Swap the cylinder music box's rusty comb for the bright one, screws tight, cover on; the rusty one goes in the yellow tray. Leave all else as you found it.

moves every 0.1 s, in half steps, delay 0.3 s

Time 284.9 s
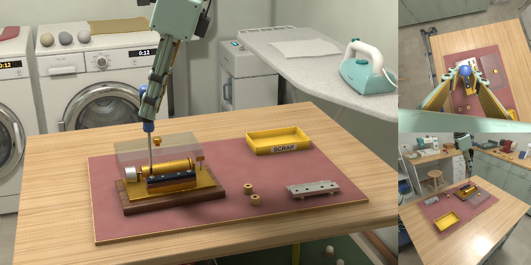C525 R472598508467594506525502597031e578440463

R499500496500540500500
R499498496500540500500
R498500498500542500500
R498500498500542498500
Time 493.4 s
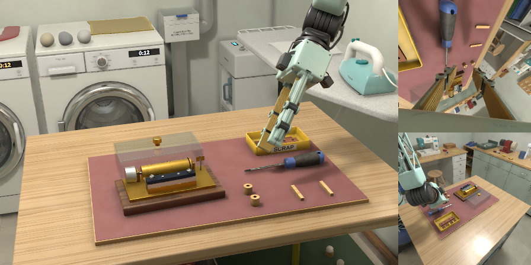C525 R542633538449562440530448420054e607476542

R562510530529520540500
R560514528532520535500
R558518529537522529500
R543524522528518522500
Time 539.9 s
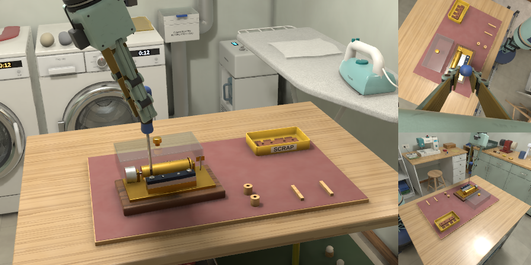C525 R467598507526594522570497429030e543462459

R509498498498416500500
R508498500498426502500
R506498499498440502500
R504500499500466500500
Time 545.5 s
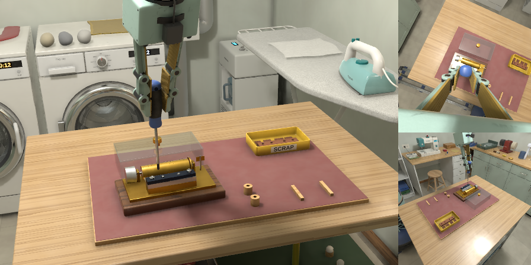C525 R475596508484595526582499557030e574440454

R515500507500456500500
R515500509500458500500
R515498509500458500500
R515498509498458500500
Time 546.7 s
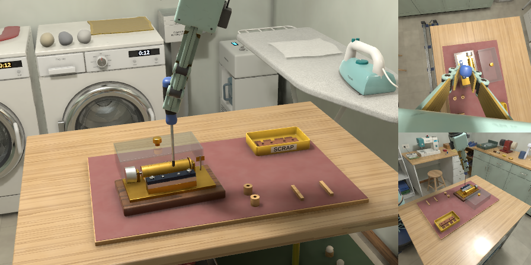C525 R485595513469595499496500600030e585437466

R510502510500432502500
R506500511498426500500
R506500509498420500500
R504502509498416502500
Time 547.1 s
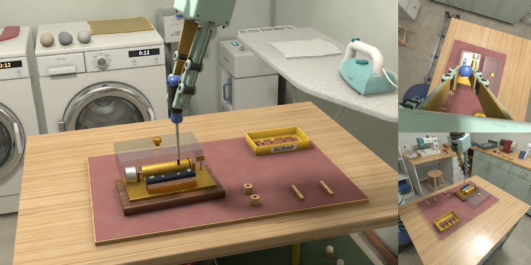C525 R487595515472595485452500588030e584440474

R503502507500414502500
R501500506500416502500
R499502504500416502500
R500504502498416502500
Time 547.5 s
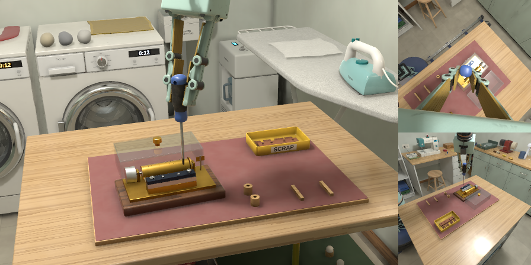C525 R488595517485594470410500543030e576447482

R498504500498416500500
R496506497500416500500
R496508497500416500500
R496510497500426502500
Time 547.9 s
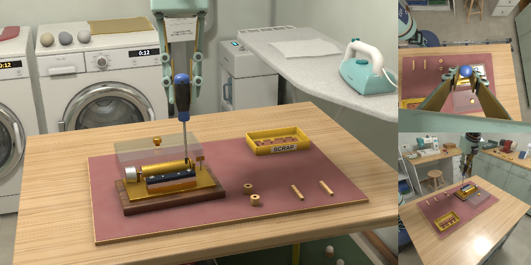C525 R488595518505594466402498482030e566455486

R496508497500440502500
R499504496502466500500
R498500498502488500500
R500500500
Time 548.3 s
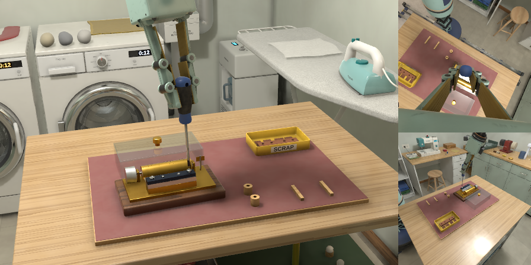C525 R487597517521594473426497433030e557461485

hold
hold
hold
R500504498502502500500
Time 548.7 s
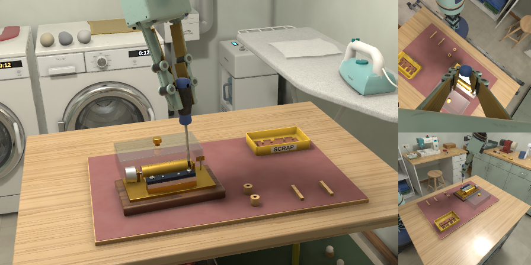C525 R487597517522594475430497429030e556461484

R500508498504504501500
R500510498504504503500
R502510500502504502500
R502508500500508500500
R500506502500512500500
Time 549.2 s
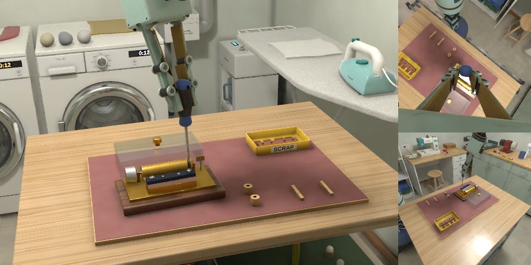C525 R487599517522595476429498430030e556460483

R500504502500514500500
R502504500500518500500
R502504500500520500500
R502504500500522502500
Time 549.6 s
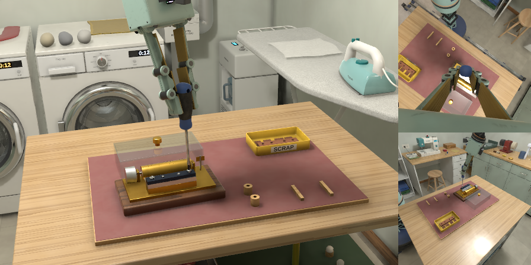C525 R487600517520595475424498435030e557460484

R504504503500536502500
R504504503500554500500
R506504503500570500500
R506504501500580500500
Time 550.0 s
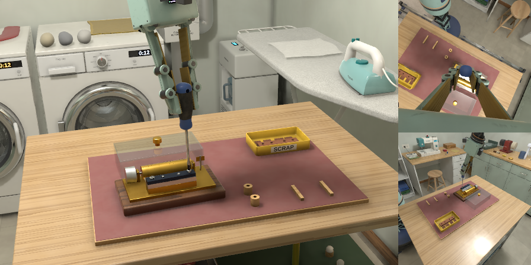C525 R488600517515595472415498448030e560458485

R508504501500586500500
R508504500500586498500
R506504499500584498500
R507504497501584496500
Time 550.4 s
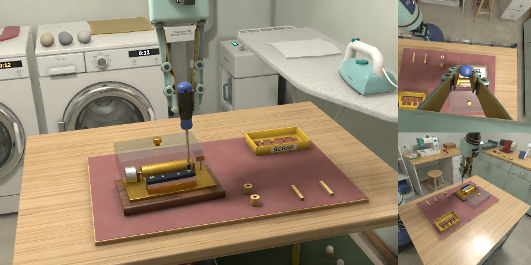C525 R489600517498595468400497500031e571452486

R507504497498586498500
R505504495498584498500
R505504495499580496500
R503504494499576496500
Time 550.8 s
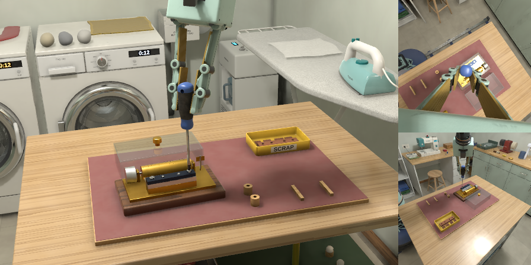C525 R491600517478595476420497560031e581443479

R503504494498568498500
R501504494498560498500
R499504496496554497500
R499504496496550497500
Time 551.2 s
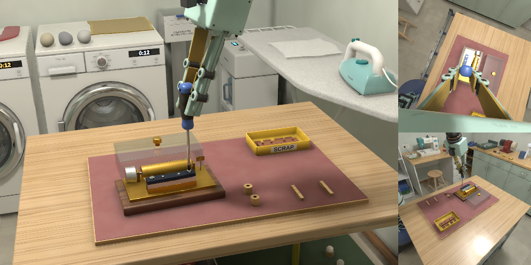C525 R492600516468595493469497595031e587437470

R501504496498544500500
R501504494498540500500
R499504496498540500500
R499504496498538500500
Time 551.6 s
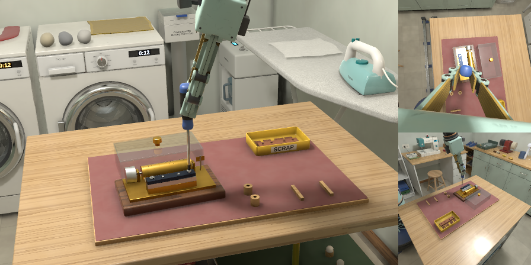C525 R492600515468595507513497599031e588435464

R499504496498536500500
R498502498498534500500
R498504498498534500500
R498504498498536500500
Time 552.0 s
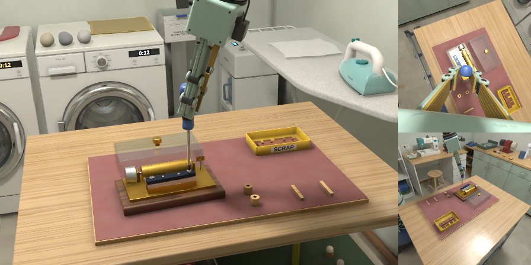C525 R492600514472595516542497591030e587435460

R496504497498538500500
R496502497498540500500
R496502497498542502500
R498502498498546502500
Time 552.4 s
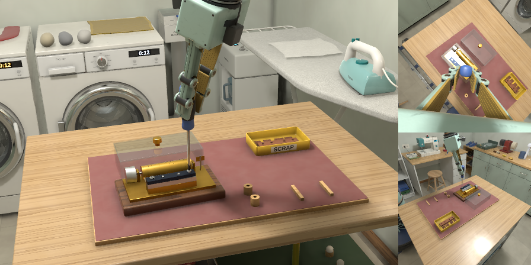C525 R492600513476595522563497578030e585435457

R496502497498550500500
R494502497498556500500
R494504497500564502500
R494504499500572502500
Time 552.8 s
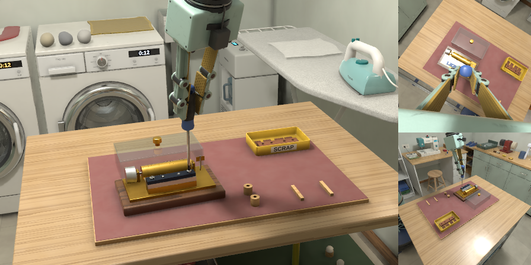C525 R491600512485595529585498553030e580437455

R492502500498578502500
R491504502500580502500
R493504503502582502500
R495504505502584502500
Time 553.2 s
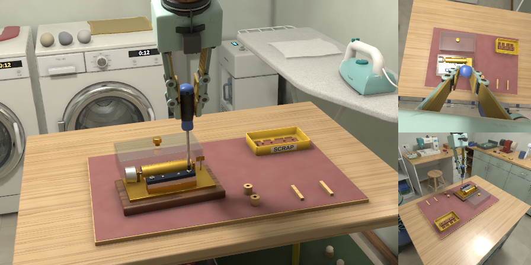C525 R490600512501595532600497505030e570442455

R495504505502586502500
R495504507502586502500
R497504507502584502500
R498504510502584502500
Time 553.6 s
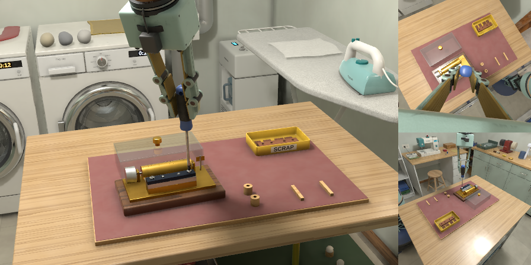C525 R488600512520595525583497445030e558450459

R498504510502584502500
R498504510502584500500
R500504508502578500500
R501502506502568500500
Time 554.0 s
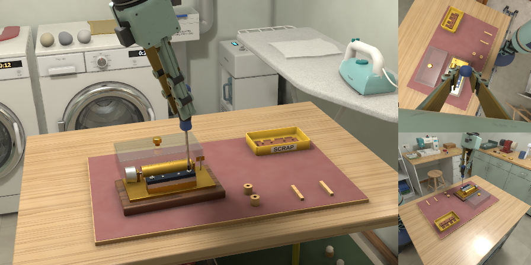C525 R487600513531595508533497406030e552458468

R501502504502546502500
R500502500502520500500
hold
R500502500
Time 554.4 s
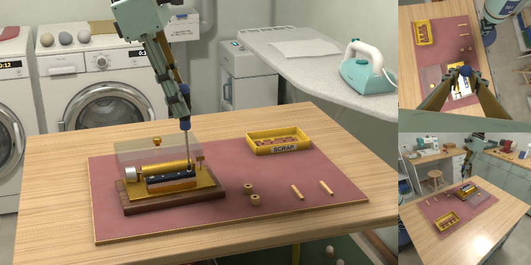C525 R487600515531595491479497402030e551461476

hold
R500500502
R500496498500496500500
R498492498
